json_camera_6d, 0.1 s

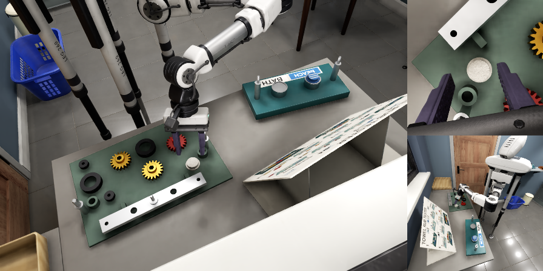R -36 40 822, 8 84 54, -99 1 13, 54. Camera 1580, -10 -59 -80
{"arm": {"position": [-0.036, 0.040, 0.822], "rotation": [-0.101, 0.543, -0.834, -0.992, 0.009, 0.127], "gripper": 0.054}}

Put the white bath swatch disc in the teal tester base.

{"arm": {"position": [-0.035, 0.055, 0.837], "rotation": [-0.101, 0.543, -0.834, -0.992, 0.009, 0.126], "gripper": 0.054}}
